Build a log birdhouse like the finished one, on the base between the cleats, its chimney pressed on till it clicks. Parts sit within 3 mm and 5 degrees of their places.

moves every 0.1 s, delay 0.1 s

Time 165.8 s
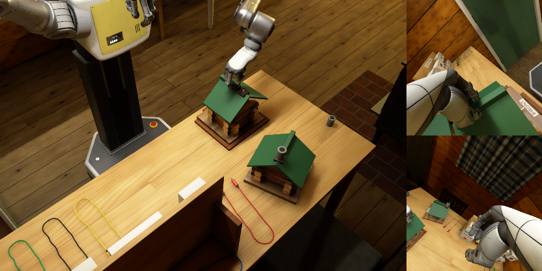C550 R453656484500600499567500426027t515529634i525572635m507572635r489544571e360629466 L525750519504600492575503566010t517462634i527437636m507436635r489454560e551694625

Lt503467484
L498498500t503467484
Lt503467484
Lt503467484
L499500500t503467484
L499502500t503467484
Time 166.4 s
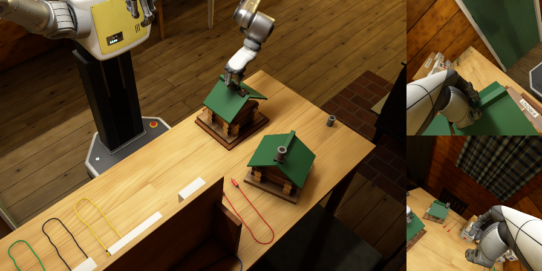C550 R453656484500600499567500426027t515529634i525572635m507572635r489544571e360629466 L525750519504600492575503566010t517462634i527437636m507436635r489454560e551694624

L499503501t503467484
L498503501t503467484m498517491e500498499
L498502502t503467484e500498499
L497500502t504467485
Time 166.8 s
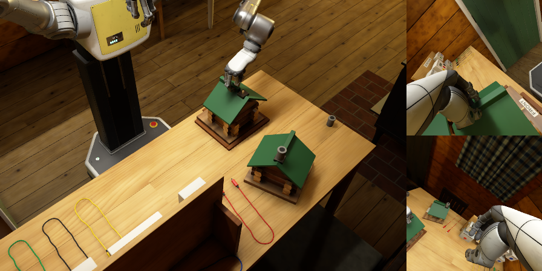C550 R453656484500600499567500426027t515529634i525572635m507572635r489544571e360629466 L525752519504600492575503566010t516462634i526437636m506436635r489454560e551694624

L497501502t503466485m500516492
L498501502t503466484
L499501501t503466484
L499503500501500501500t503466484
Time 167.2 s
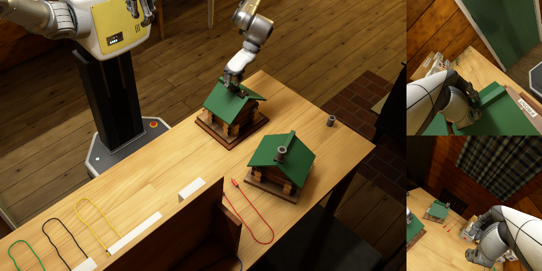C550 R453656484500600499567500426027t515529634i525572635m507572635r489544571e360629466 L525753520504600492575503566010t516462634i526437635m505436635r489454560e551694625

L500504499503500502500t503466484
L501504498504500503500t503466484
L501503497505500504500t503466484
L501503497504500504500t503466484
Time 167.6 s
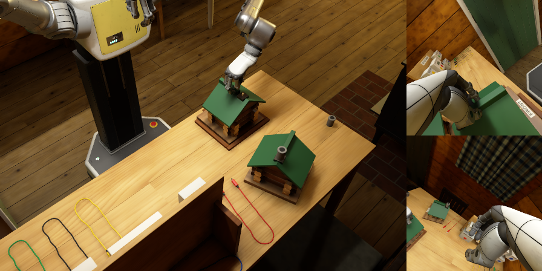C550 R453656484500600499567500426027t515529634i525572635m507572635r489544571e360629466 L525755519500600496575503566010t516462634i526437635m505436635r489454560e552695623

L501503498503500503500t503466484i496519492
L500503500502500502500t503466484
L499502501t503466484
L498501501t503466484
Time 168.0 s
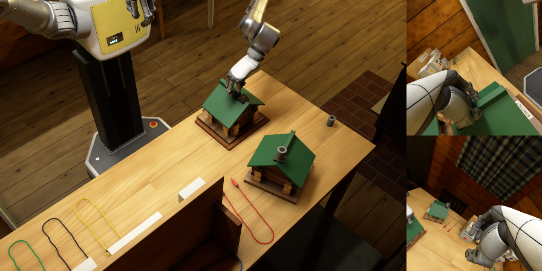C550 R453656484500600499567500426027t515529634i525572635m507572635r489544571e360629466 L526757519495600500575503566010t516462634i526437635m505436635r489454560e552697619

Lt503466484
L499500500t503466484
Lt503466484
Lt503466484
Lt502466484
Lt501474489i497514494m500512494
Lt500491497i499505498m500504498
Lt500501500i500499500m500499500
hold
